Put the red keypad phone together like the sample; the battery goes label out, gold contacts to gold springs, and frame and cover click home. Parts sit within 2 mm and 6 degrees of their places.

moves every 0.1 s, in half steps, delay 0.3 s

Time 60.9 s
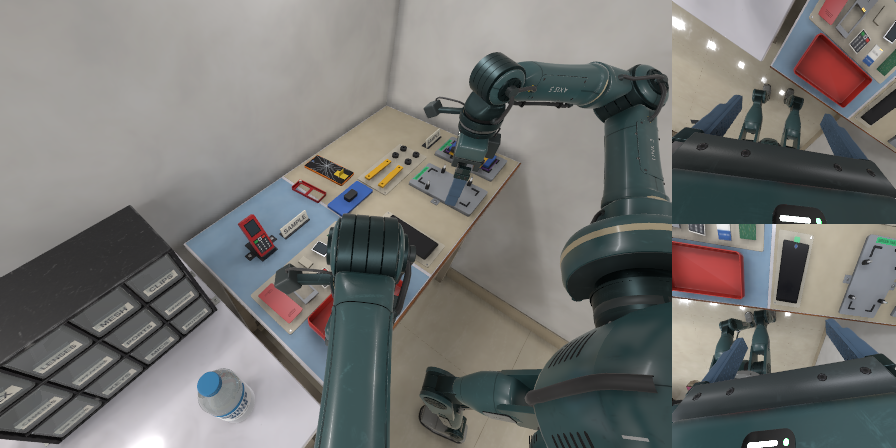C551 R562617367501600500536500593110e633577382 L507617290500600501537500593110e502574215

hold
B503498499
B511492495
B522483490
B532475485
B540470482
B543468481
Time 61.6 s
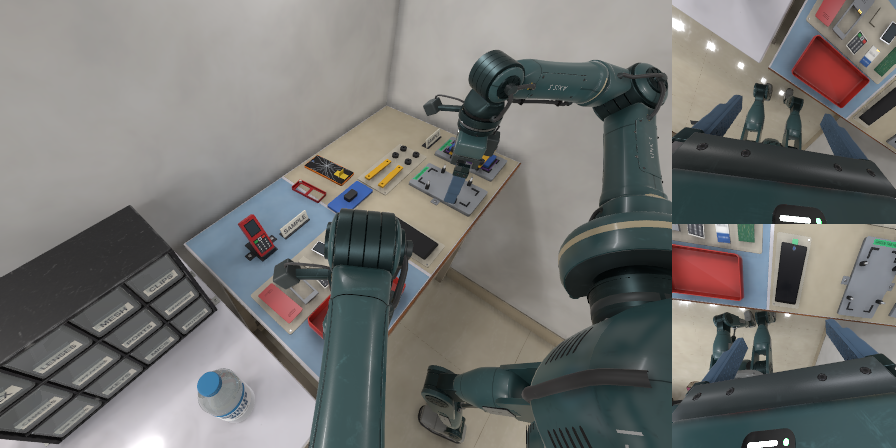C551 R561616369501600500537499593110e633577384 L505616293500600501537499593110e500574217

B543468481
B539470482
B533475485
B523482489
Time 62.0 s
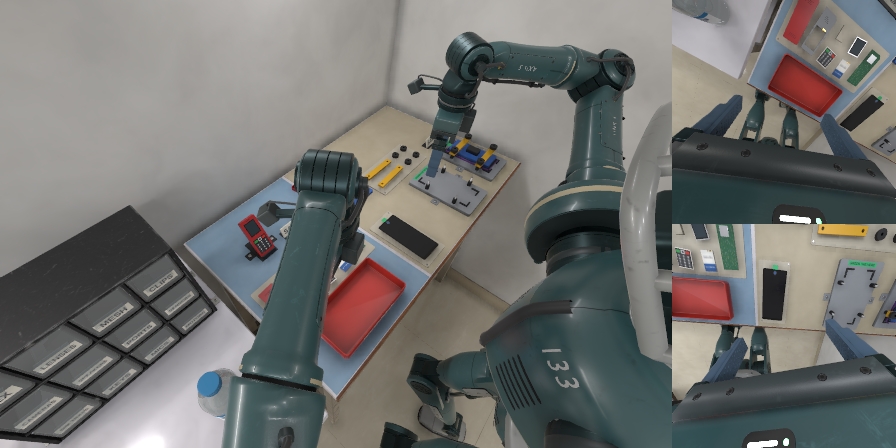C551 R556617390501600500542500591110e629577399 L496617317500600501542500591110e489574239

B512491494
hold
hold
hold
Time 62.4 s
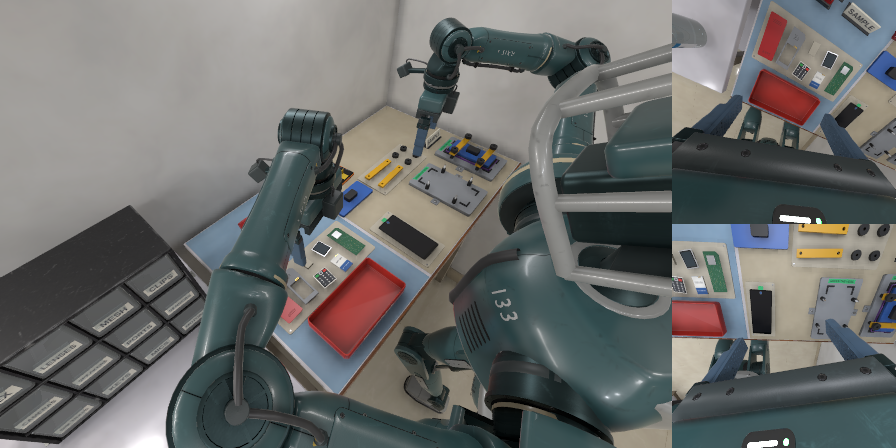C551 R553617406501600500545500589110e626577413 L491617335500600500546500589110e479574259

hold
hold
hold
hold
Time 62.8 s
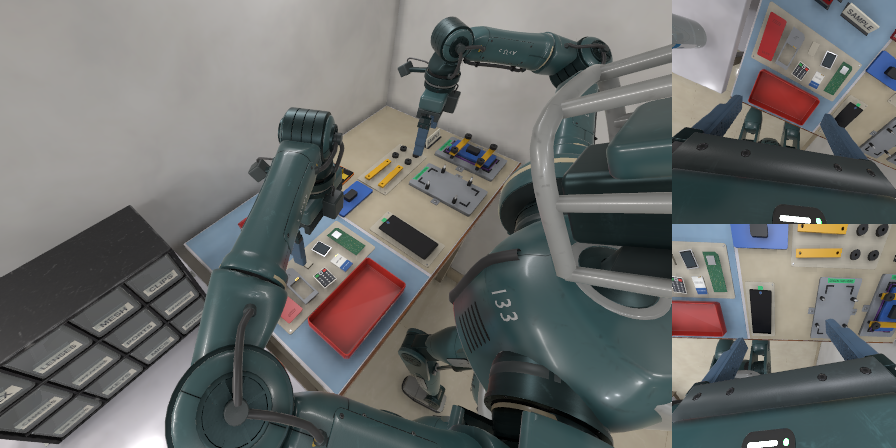C551 R553617405501600500545500589110e626577413 L491617334500600501546500589110e478574260

hold
R500500506499502501500
R502500510497506503500
R502500516496508504500
R500500523493512507500e513518501
R502502530492514509500e518524501
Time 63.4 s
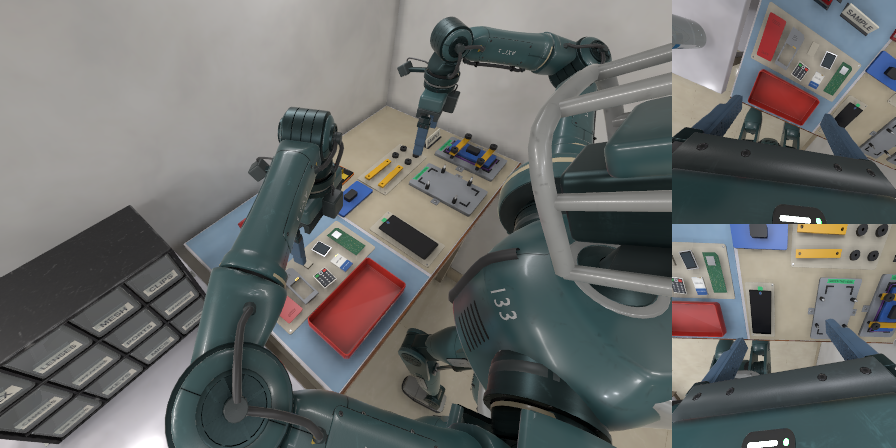C551 R553617406501600500546500589110e626577414 L491617335500600501546500589110e478574260

R502504535490518510500e520530502
R502508538488520513500e517540505
R499512541486520514500e516550507
R498518542483520514500e510552507
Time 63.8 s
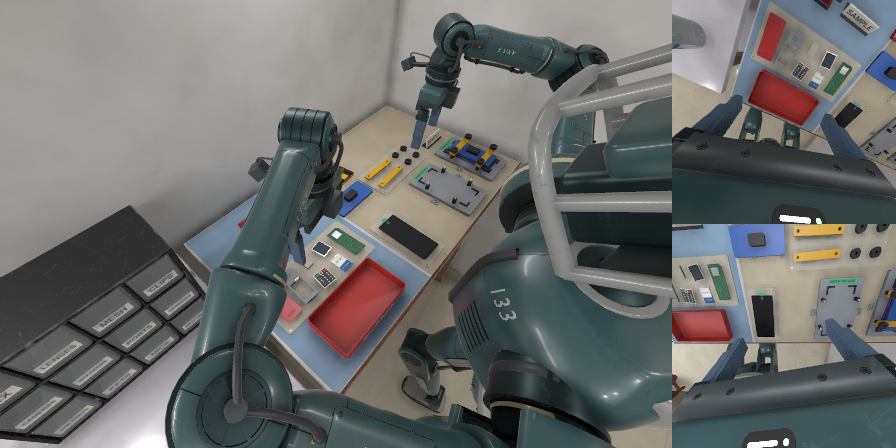C551 R554617410495600495553507585110e629581414 L491617335500600501546500589110e478574260

R495522545482522513500e507554507
R490528545479520513500e499560510
R482534541478518512500e489566512
R474540536478516512500e478568515
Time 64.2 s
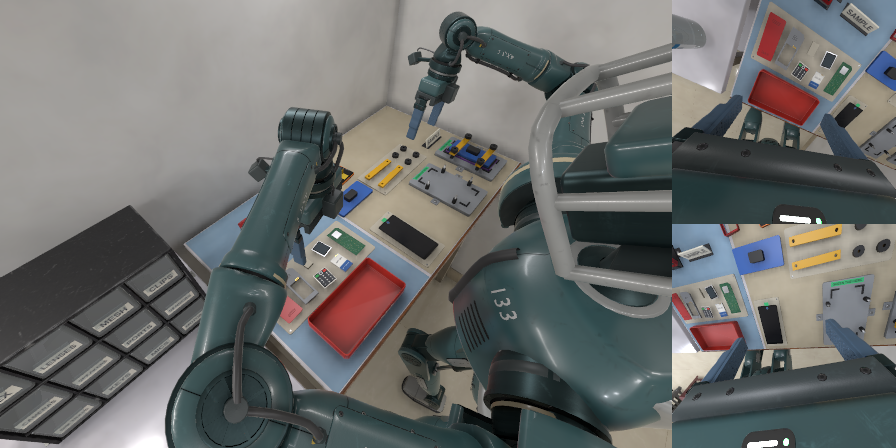C551 R554619418485598486563521575110e632591415 L491617335500600501546500589110e478574260

R464544529478516509500e469564515
R452546524476512508500e456564514
R439544517477508506500e445556514
R429544507480504503500e434546514
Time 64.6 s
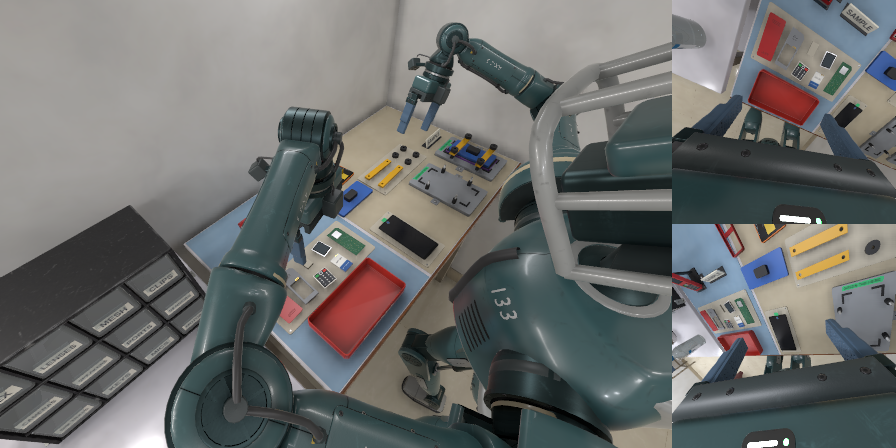C551 R550626427473593473570538561110e630604418 L491617335500600501546500589110e478574260

R419540497484502502500e424538513
R412534490487498499500e415528510
R408526483491496497500e408514509
R405516478497494494500e403500506
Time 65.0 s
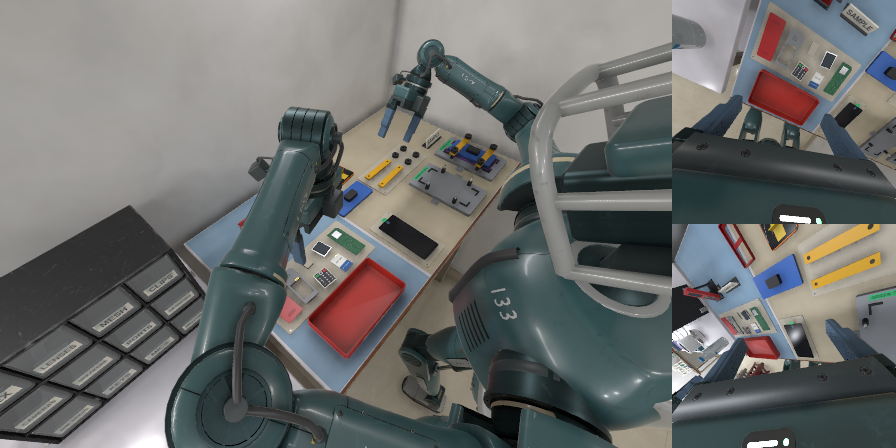C551 R538636430467586461571550549110e618616421 L491617335500600501546500589110e478574260

R403506474501492493500e401486502
R408496472505492491500e405472498
R410490472513490490500e406464490
R417486473518490490500e411456486
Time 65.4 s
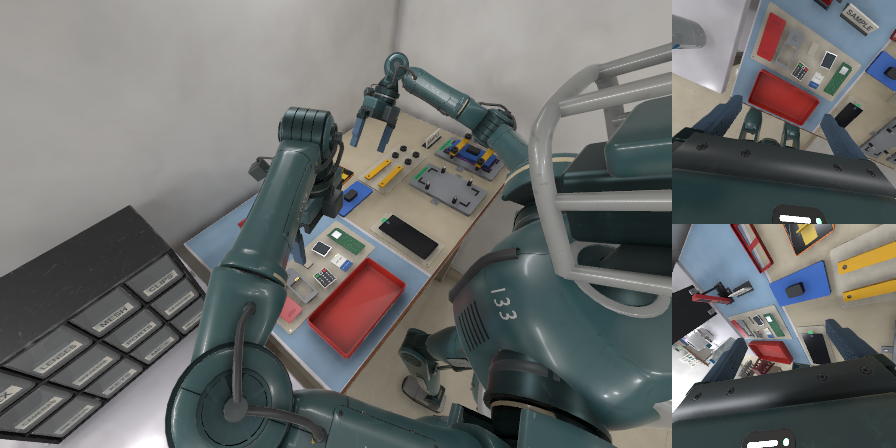C551 R519641427471584454571551548110e599620422 L491617335500600501546500589110e478574260

R426484479521488490500e416452480
R435484487524488490500e426448476
R445484494525488491500e434446476 Le500500500
R456484499527486492500e444448474
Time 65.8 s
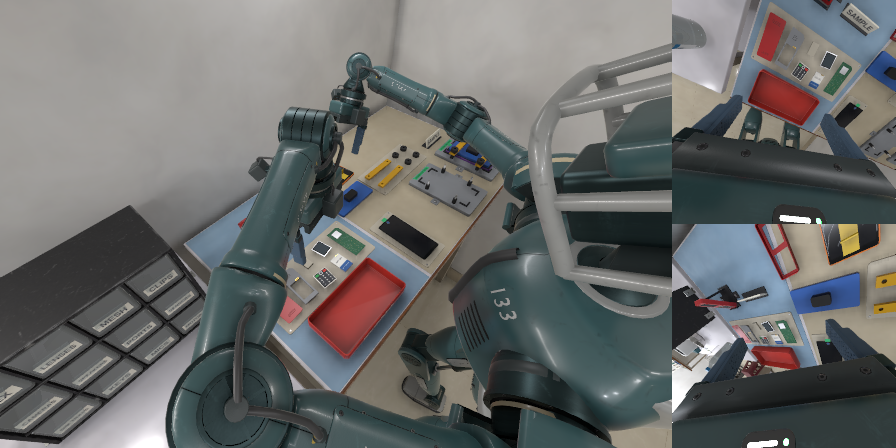C551 R500640421481589459571542557110e579613421 L491617335500600501546500589110e478574260

R466486506527486492500e453452474
R473486513525486494500e463458475
R479486516523488494500e467462477
R485486516520490494500e471466478
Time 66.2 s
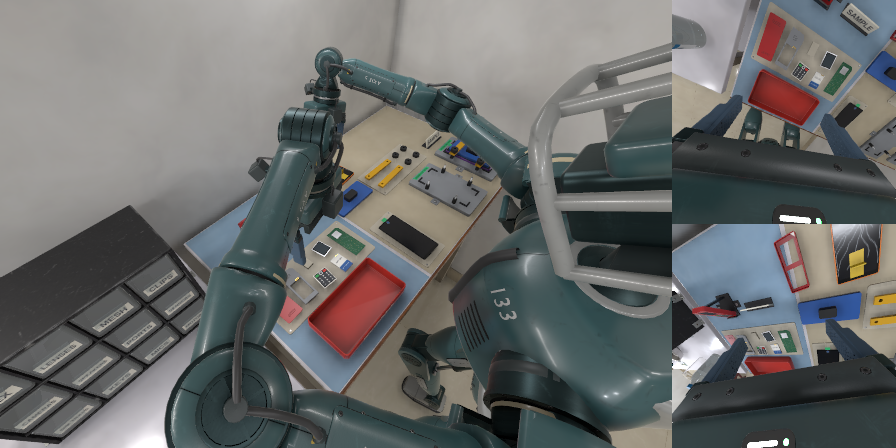C551 R488636420490596474567526569110e564602415 L491617335500600501546500589110e478574260

R488484516518490495500e477472481
R490486516515492495500e484480482
R493486513513494496500e486480483
R496490510508496497500
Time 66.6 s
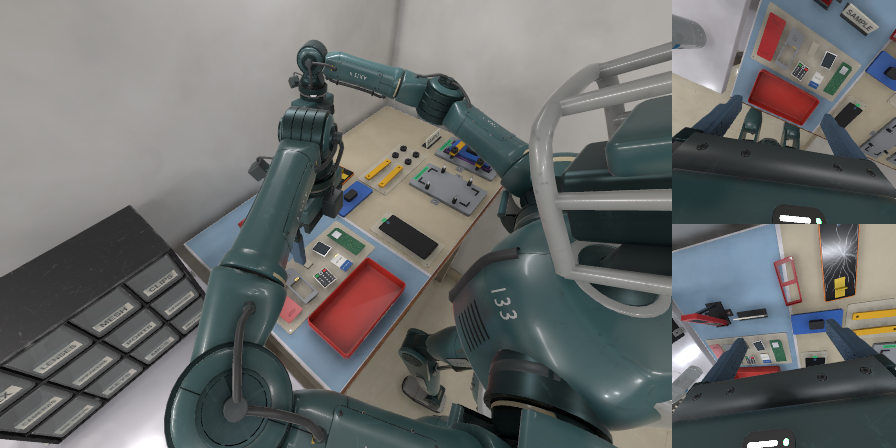C551 R484633423497599489562510578110e557593410 L491617335500600501546500589110e478574260

R497492506506498500500
hold
hold
hold
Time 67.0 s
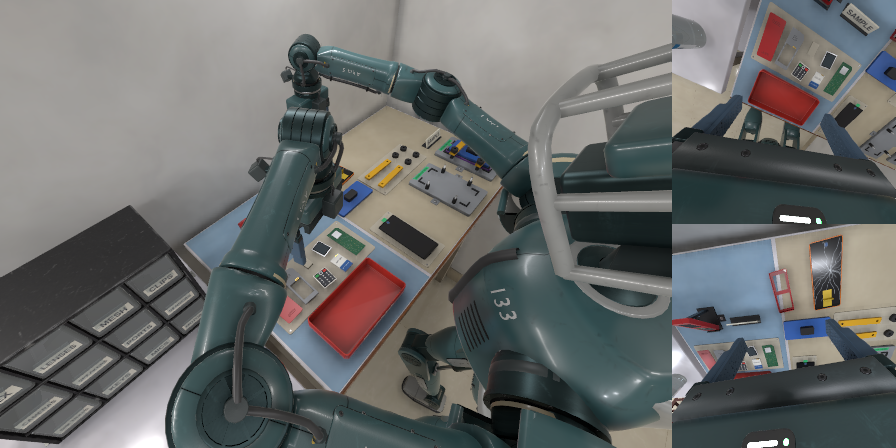C551 R482630425500600499558501582110e554589407 L491617335500600501546500589110e478574260

hold
hold
R500516500500500500460 L501518504500504500460
R500532500501500499460 L502542510500508500460
R500552500501500499460 L500578520500514500460
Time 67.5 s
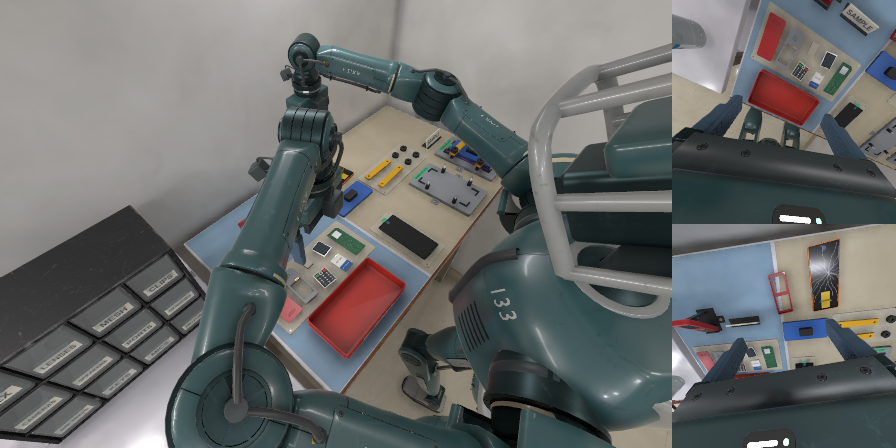C551 R482630426500600500558500582110e554589407 L491617335500600501546500589110e478574260

R500562500500500500460 L499604527500520500460
R501568501500500500464 L499622530500524500463
R500568500 L502628532500526500500
R500568500 L503628531500526500500e496564533
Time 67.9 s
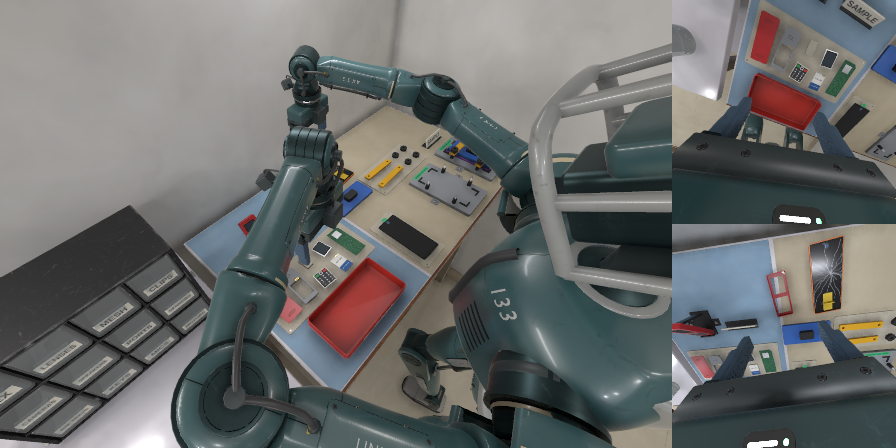C551 R482638426500600500558499582087e554592408 L491628337500600501552500585082e477578262

R500568500 L502624530500524500500e502558535
R500568500 L499612524500520500500
R500568500 L502598518500516500500
R500566500 L500570511500510500500
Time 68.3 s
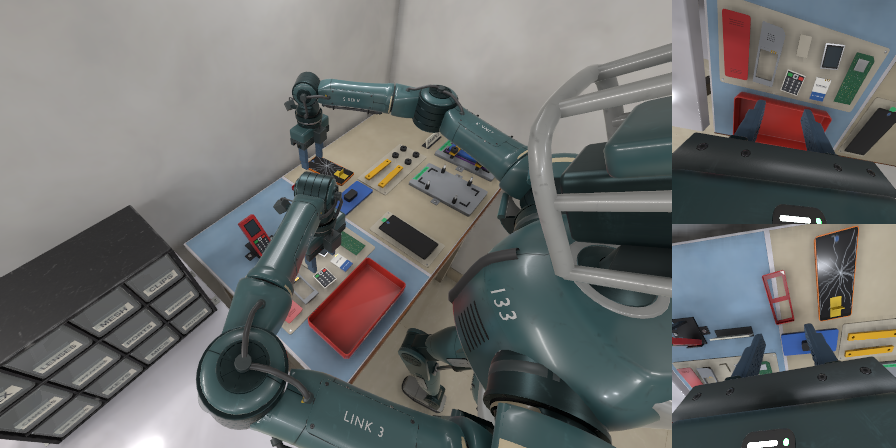C551 R482652426500600500558499582055e556599410 L491655344500600500567500574050e475592269

R500562500 L500542506
R500548500 L500518503
R500534500 L500506500
R500516500
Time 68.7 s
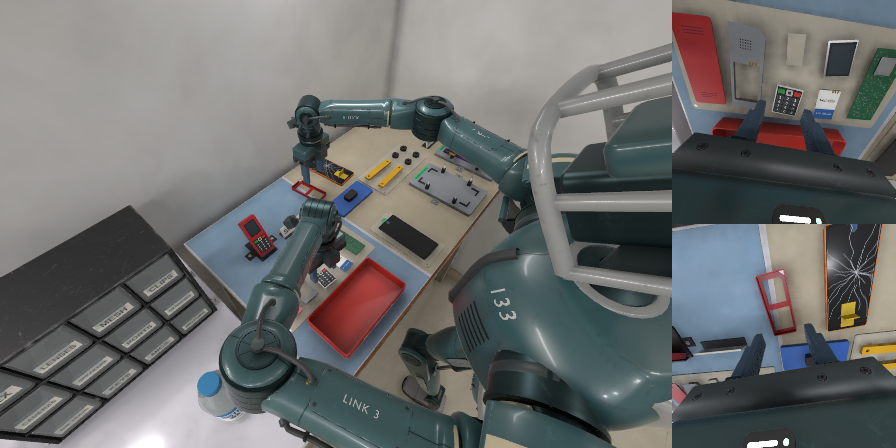C551 R482666426500600500558500582055e556605410 L491673348500600499574500567050e476603275

hold
hold
hold
R500500500
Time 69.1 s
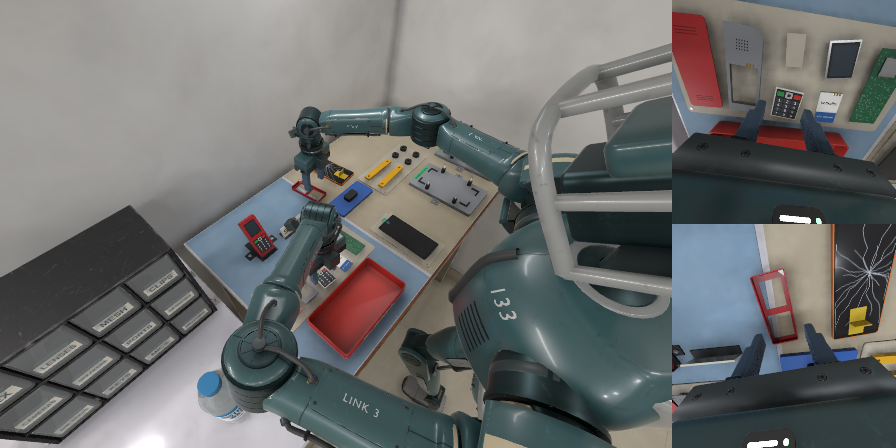C551 R482672426500600500558499582055e555609410 L491674348500600500574500567050e476604275

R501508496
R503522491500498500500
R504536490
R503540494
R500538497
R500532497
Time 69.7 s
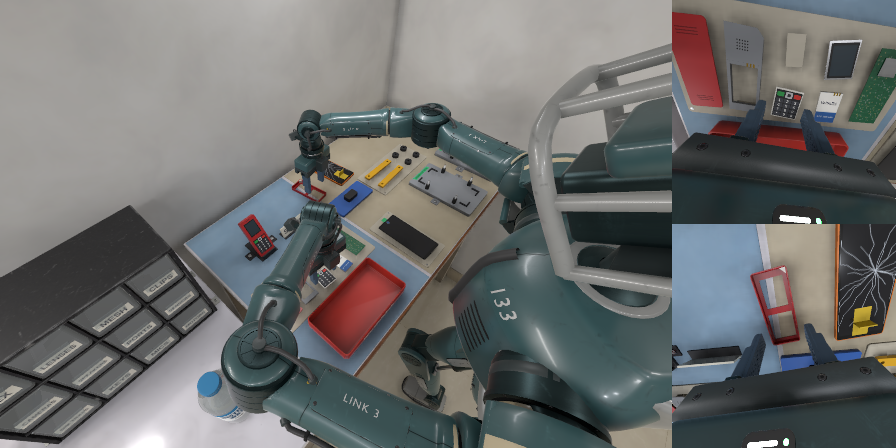C551 R483675425500600500557500582055e556610410 L491674348500600500574500567050e476604275

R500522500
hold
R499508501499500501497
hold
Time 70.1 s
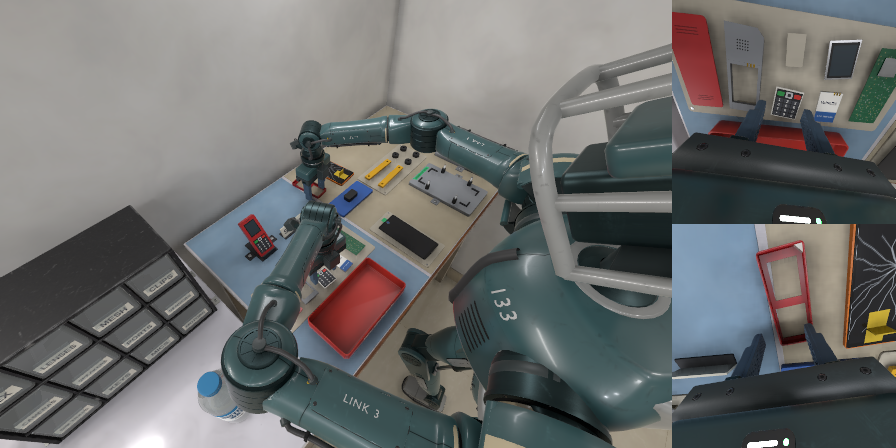C551 R483681424500600501557499582055e555613410 L491674347500600500574500567050e476604275

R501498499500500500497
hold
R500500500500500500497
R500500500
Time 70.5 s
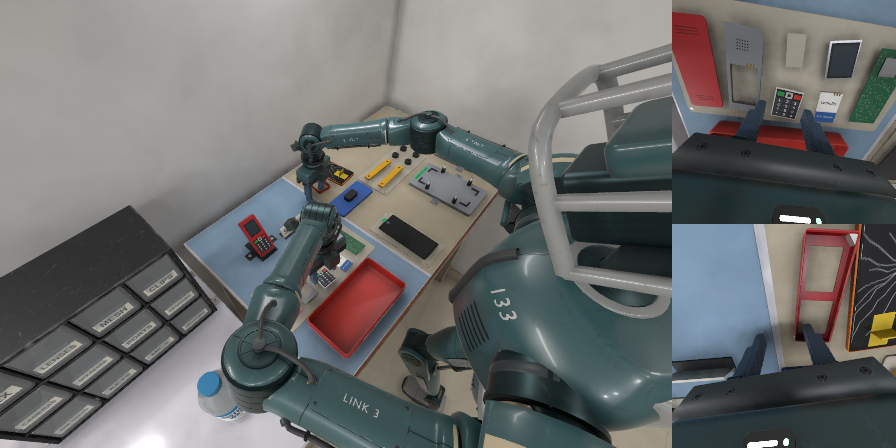C551 R483683424500600500557500582049e555614409 L491674348500600500574500567050e476604275

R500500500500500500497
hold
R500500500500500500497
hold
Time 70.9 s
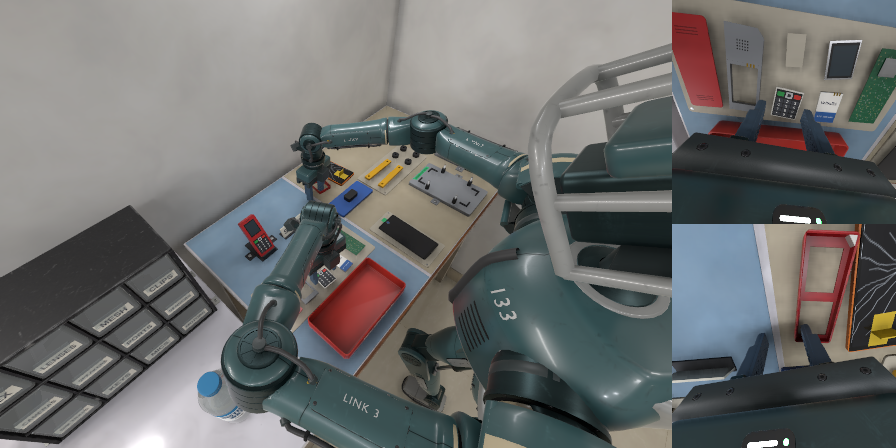C551 R483683424500600500557500582043e555614409 L491674348500600500574500567050e476604275

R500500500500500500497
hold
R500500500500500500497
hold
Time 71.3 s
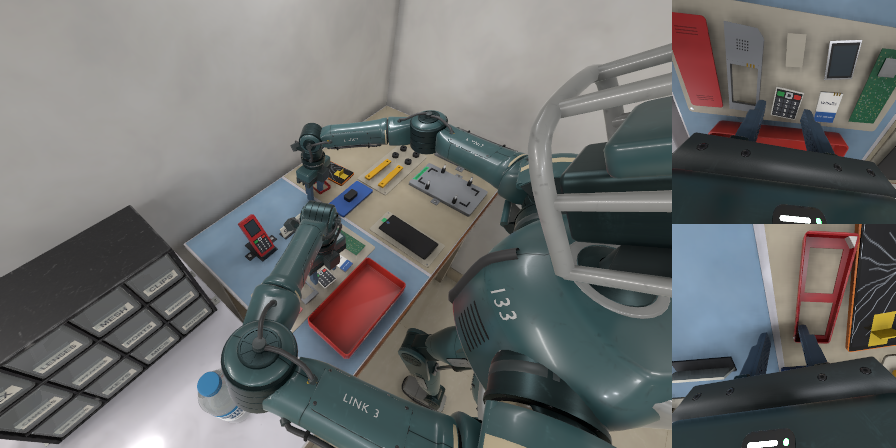C551 R483683424500600500557500582037e555614409 L491674348500600500574500567050e476604275

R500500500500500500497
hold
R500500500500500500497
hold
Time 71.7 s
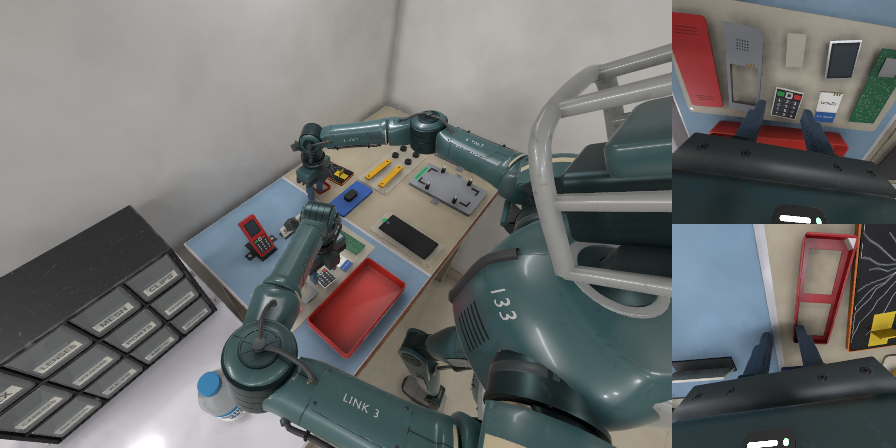C551 R483683424500600500557500582031e555614409 L491674348500600500574500567050e476604275

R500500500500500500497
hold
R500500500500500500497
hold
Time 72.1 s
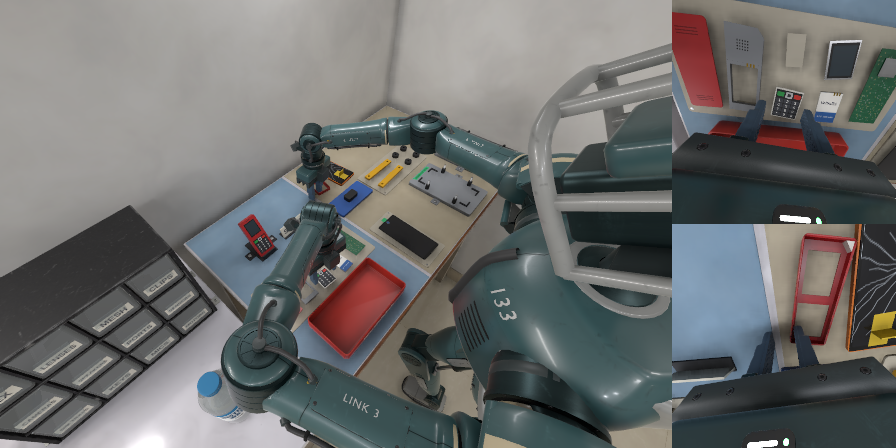C551 R483683424500600500557500582025e555614409 L491674348500600500574500567050e476604275

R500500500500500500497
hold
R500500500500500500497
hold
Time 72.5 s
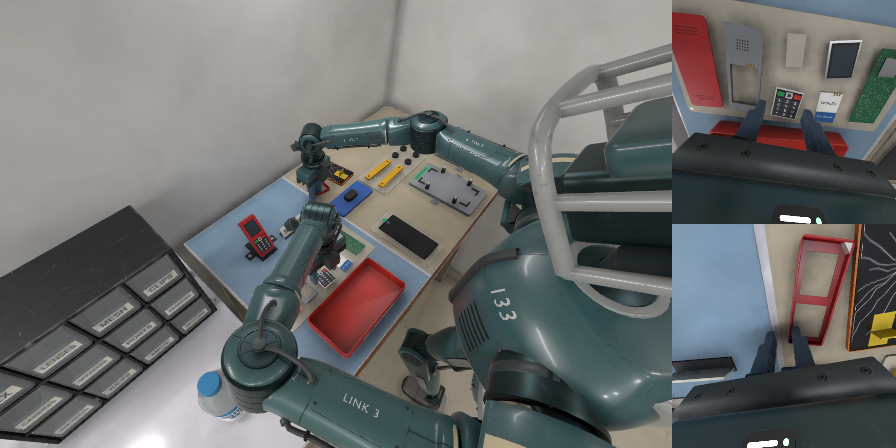C551 R483683424500600500557500582019e555614409 L491674348500600500574500567050e476604275

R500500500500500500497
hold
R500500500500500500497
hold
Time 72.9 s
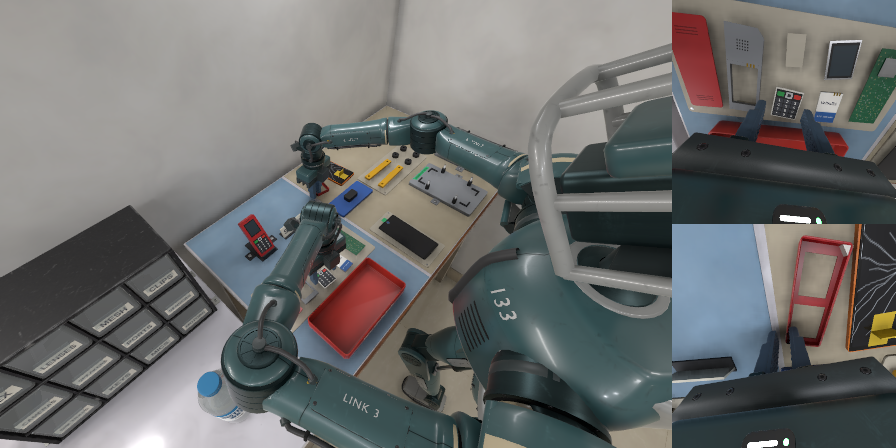C551 R483683424500600500557500582013e555614409 L491674348500600500574500567050e476604275

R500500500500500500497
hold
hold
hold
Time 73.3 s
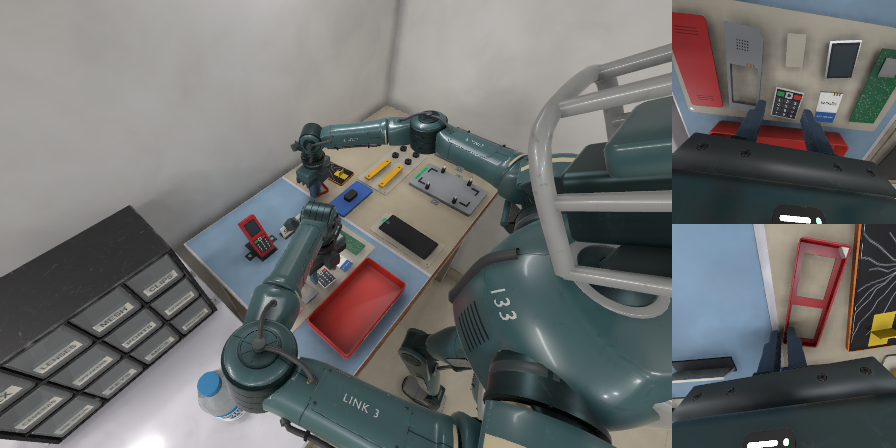C551 R483683424500600500557500582008e555614409 L491674348500600500574500567050e476604275

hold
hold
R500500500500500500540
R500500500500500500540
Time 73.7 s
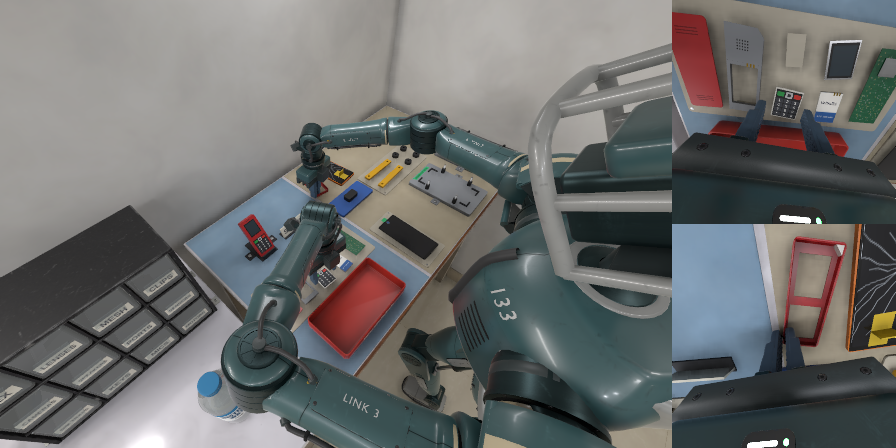C551 R483683424500600500557500582007e555614409 L491674348500600500574500567050e476604275

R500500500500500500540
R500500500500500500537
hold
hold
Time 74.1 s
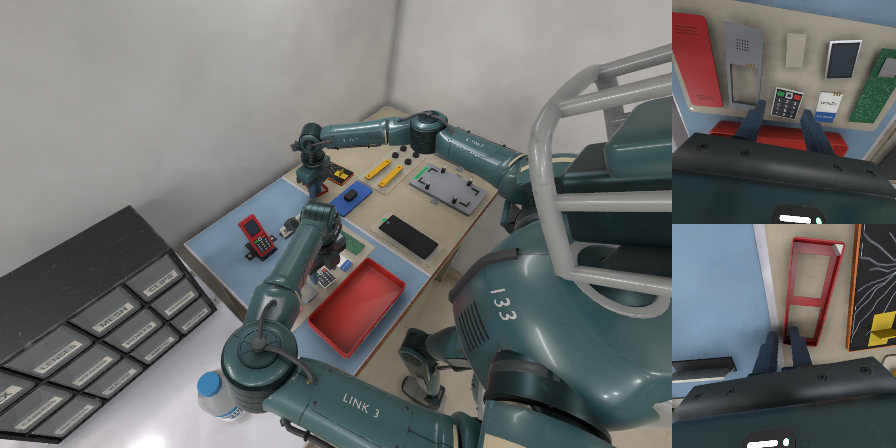C551 R483683424500600500557500582023e555614409 L491674348500600500574500567050e476604275

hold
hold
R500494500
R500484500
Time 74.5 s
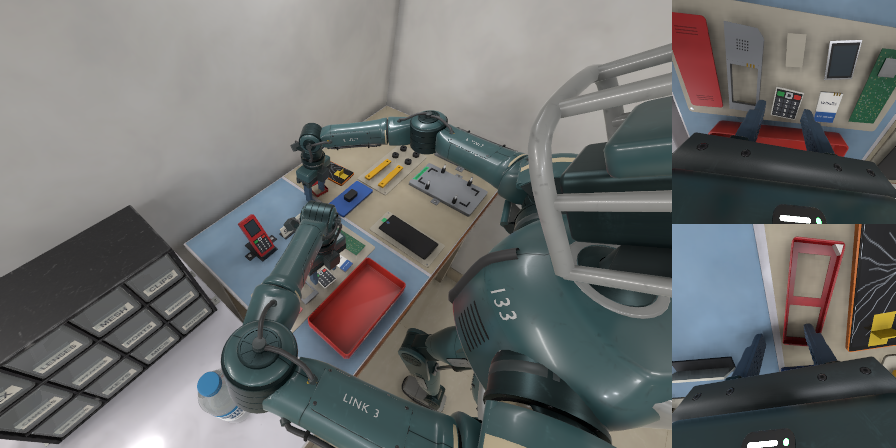C551 R483683424500600500557500582055e555614409 L491674348500600500574500567050e476604275

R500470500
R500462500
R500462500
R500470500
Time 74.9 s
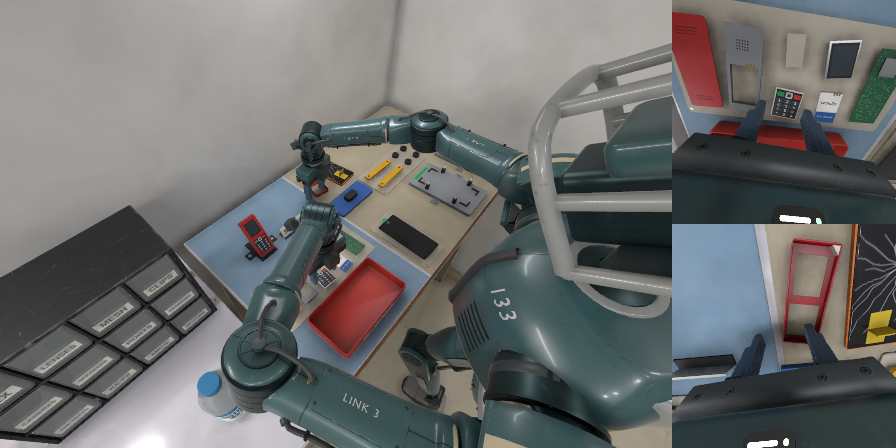C551 R483681424500600500557500582055e556613410 L491674348500600500574500567050e476604275

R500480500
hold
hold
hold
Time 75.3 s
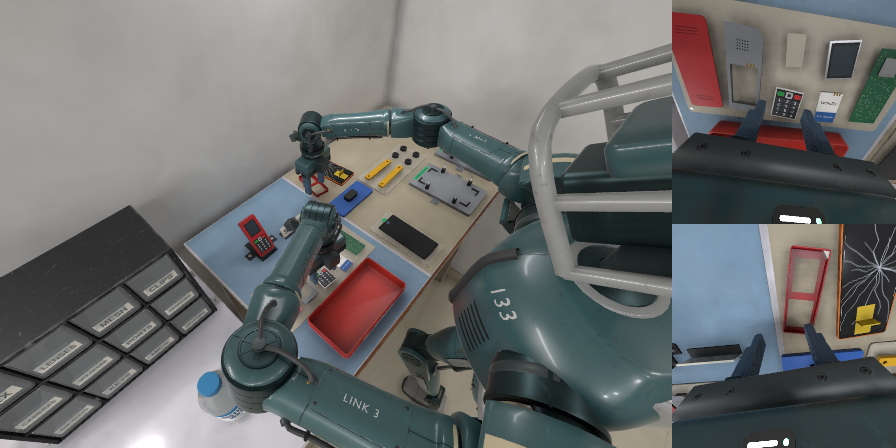C551 R483674424500600500557500582055e556610411 L491674348500600500574500567050e476604275

R502502507500508500500
R506500514500520500500
R509500522499532499500
R512500528499538499500
R509502522500532500500
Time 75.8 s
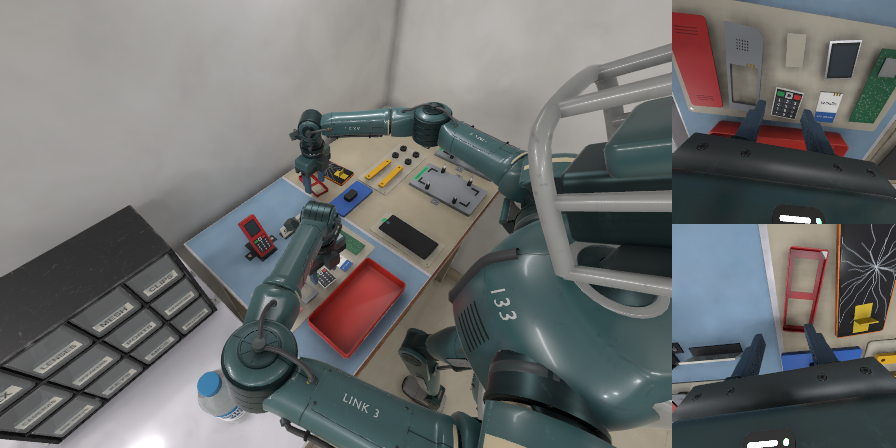C551 R483674424500600500558500581055e557609411 L491674348500600500574500567050e476604275

R506500514500522500500
R502500507500512500500
hold
hold
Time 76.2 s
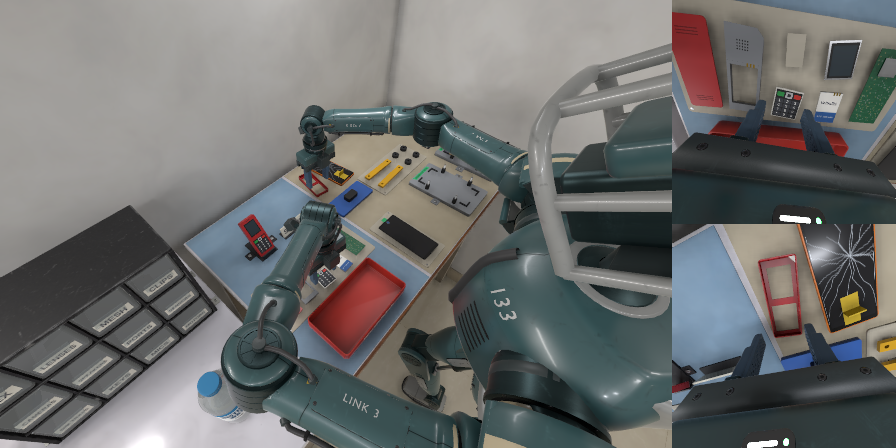C551 R485674429500600500576500565055e557610411 L491674348500600500574500567050e476604275

hold
R500512500
R500524500
R501534499
R500534500
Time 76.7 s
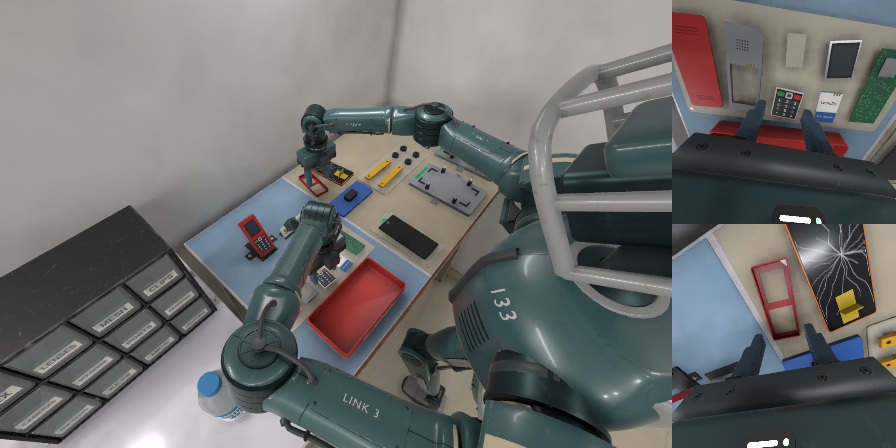C551 R485674430500600500579500561055e557610411 L491674348500600500574500567050e476604275

R500532500
R500526500
R500516500
hold
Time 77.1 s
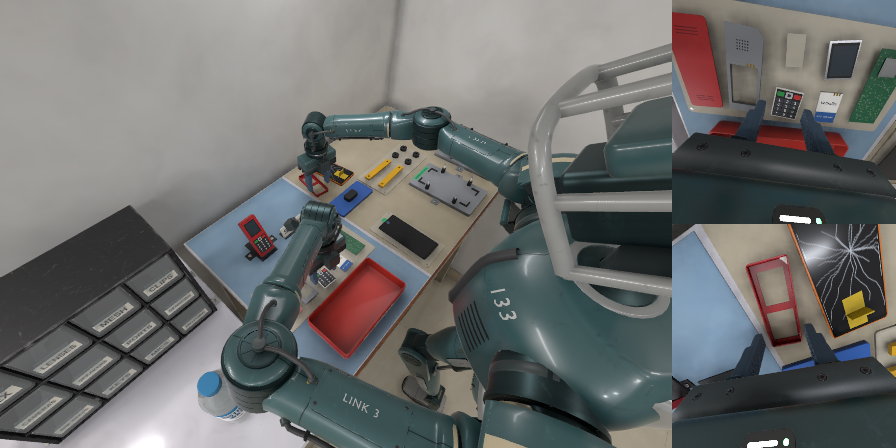C551 R485680430500600500579500561055e557612411 L491674348500600500574500567050e476604275

R500500500
R500500500501500501497
hold
R500500500500500500497
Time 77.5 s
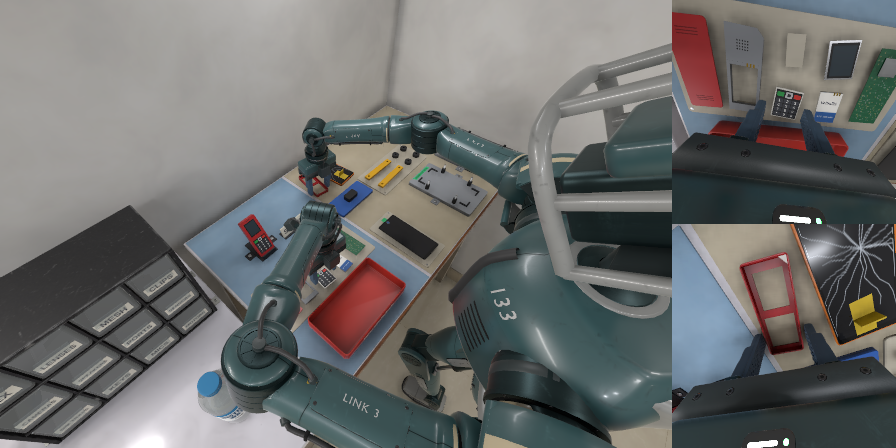C551 R485683430500600500579500561055e556614410 L491674348500600500574500567050e476604275

hold
R500498500500500500497
hold
R500500500500500500497
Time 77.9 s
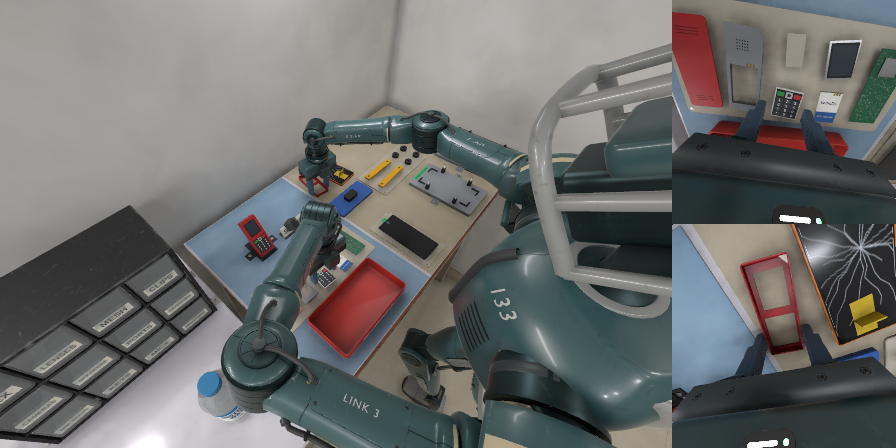C551 R485683430500600500579500561049e557614410 L491674348500600500574500567050e476604275

hold
hold
hold
R500484500
R500462500
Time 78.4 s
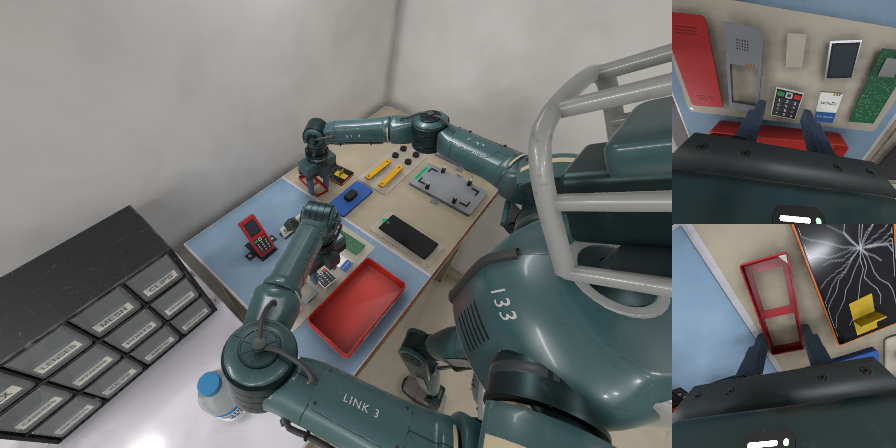C551 R485683430500600500579500561047e557614410 L491674348500600500574500567050e476604275

R503428500
R511406497e523450517
R541408489500496500500
R573428479500494500500
R601460473499494499500
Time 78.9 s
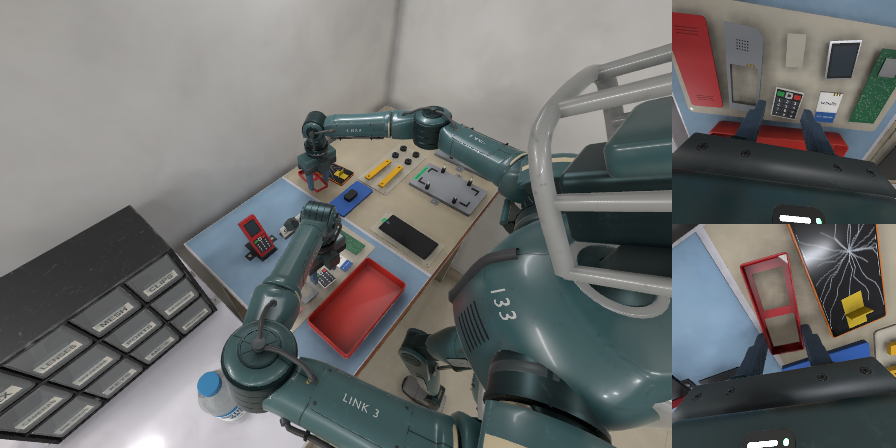C551 R486676430500600500579500561047e558611411 L491674348500600500574500567050e476604275

R614484468499492499500
R620500465499492499500
R620502465499492499500
R620502465499492499500
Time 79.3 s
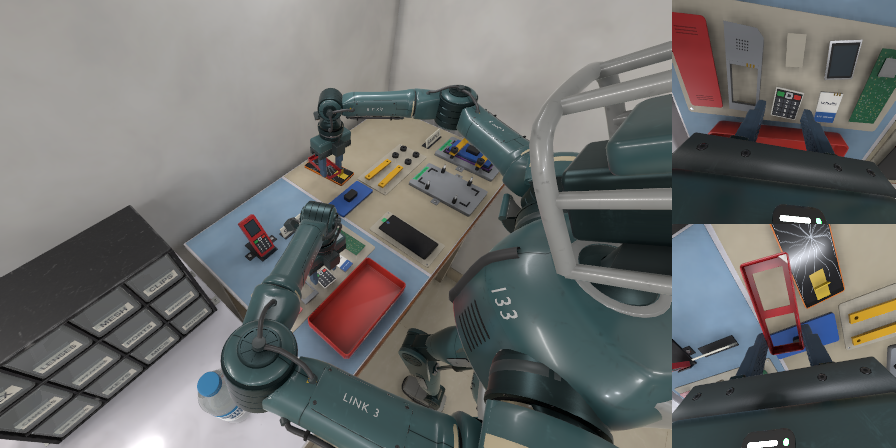C551 R499660426500600501577500564047e574603419 L491674348500600500574500567050e476604275

R620502465499492499500
R620502465499492499500
R620502465499492499500
R618506467499492499500
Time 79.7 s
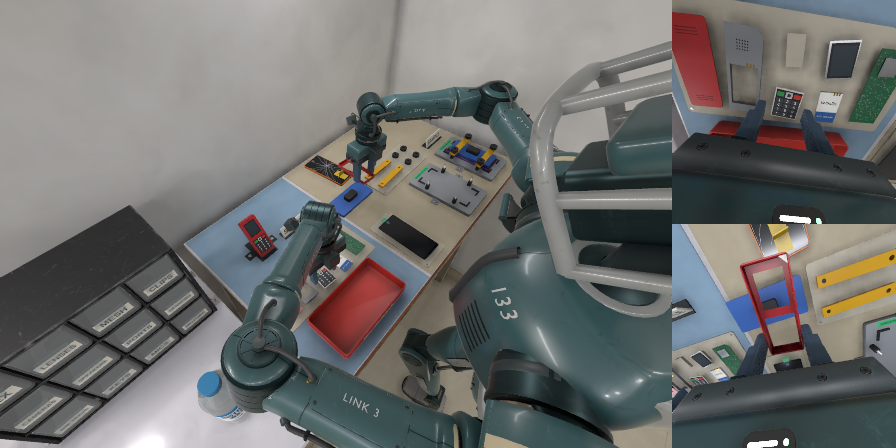C551 R523660419500600501573500568047e599603424 L491674348500600500574500567050e476604275

R613512467499492499500
R593530473499494499500
R569552480500494500500e566510469
R539566491e534510482
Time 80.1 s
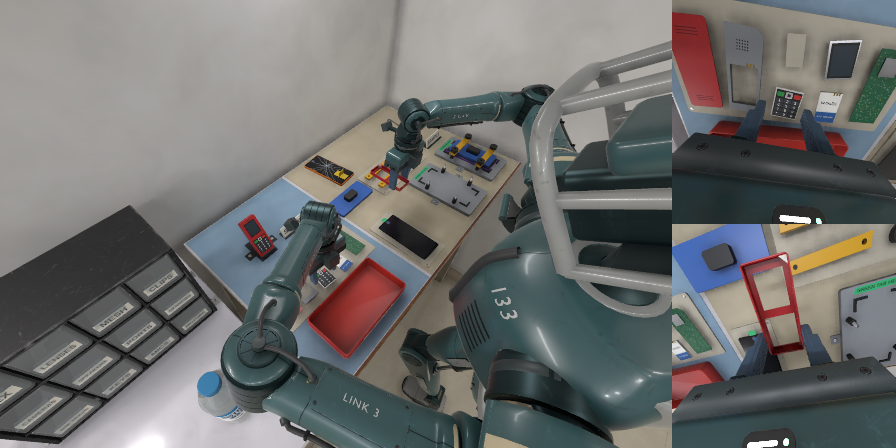C551 R548660412500600500569500572047e623604420 L491674348500600500574500567050e476604275

R517570497e506506497
R503568500e490500504
R500562500e483502506
R500546500
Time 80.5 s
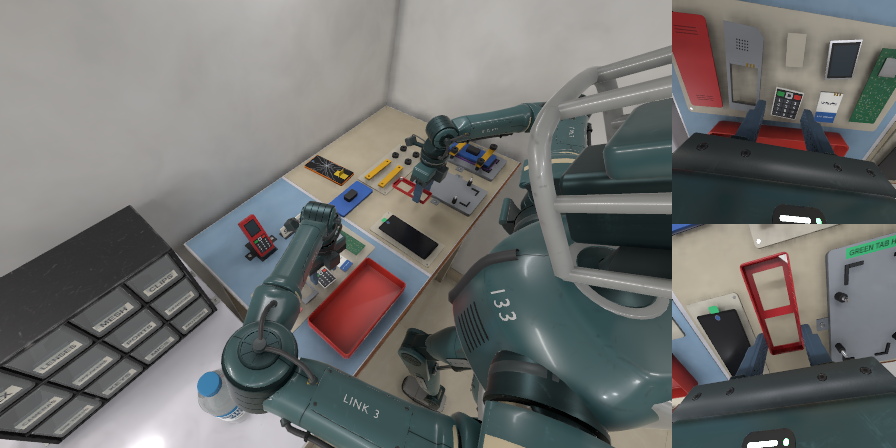C551 R563670408500600500566500575047e638606414 L491674348500600500574500567050e476604275

R500528500
R500512500
hold
hold
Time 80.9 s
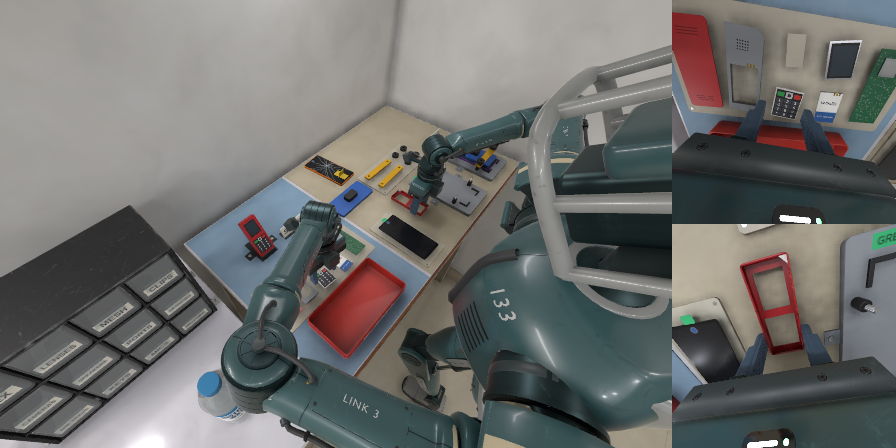C551 R563682408500600500566500575047e635606415 L491674348500600500574500567050e476604275

R500504500500500500509
hold
hold
hold
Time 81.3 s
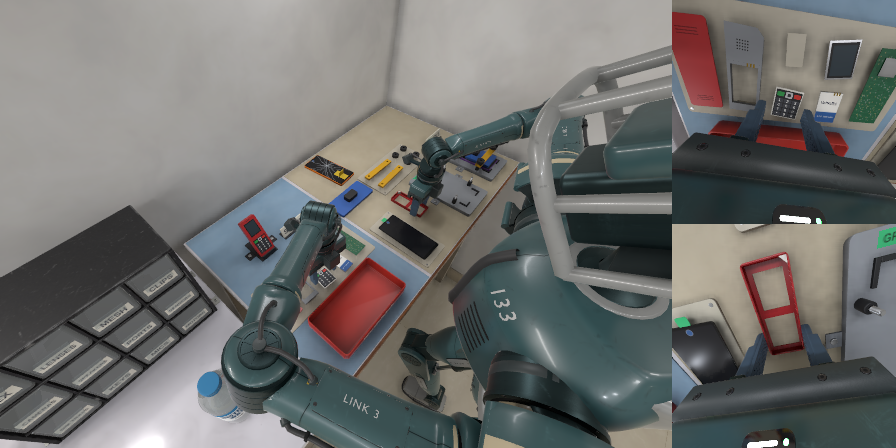C551 R563683408500600500566500575047e635606415 L491674348500600500574500567050e476604275

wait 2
R500480500 L503514503
R500462500 L503528506
R500454500 L501532504
R500456500 L501526501
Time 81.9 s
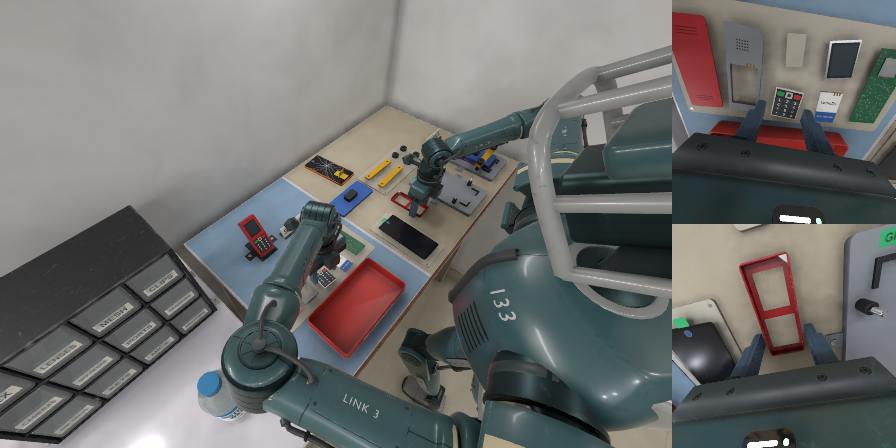C551 R563684408500600500566500575056e635606415 L491674348500600500574500567050e476604275

R500448500
R500440500 L500504500501502499497
R501448499 L500500500501502501496
R501464499 L500502500500500500497
